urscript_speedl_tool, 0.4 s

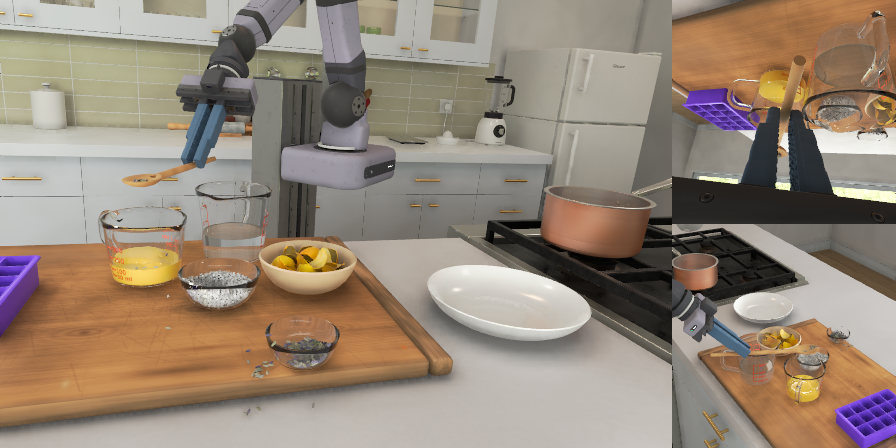R -221 135 812, -11 68 -72, 99 0 -16, 10. Camera 303, 2 27 96, 100 -6 0

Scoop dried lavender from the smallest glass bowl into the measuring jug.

speedl(in_tool([0.047, -0.016, 0.022, 0.07, 0.11, 0.06]), a=5)
rq_move(255)
